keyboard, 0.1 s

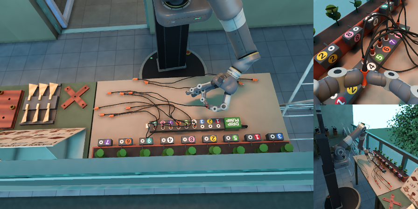R 177 881 384, -59 54 -60, -63 15 76, 3, tips 0 -16 158, 30 106 171, 0 10 160, -30 103 172. Base. Camera 1009, -6 91 41, 100 7 0

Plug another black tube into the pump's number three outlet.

> a3 f5 s10 k2 q1 j4 x3 thumb 0 1 -1 index 0 -2 1 middle 0 -1 -2 ring 0 -2 1
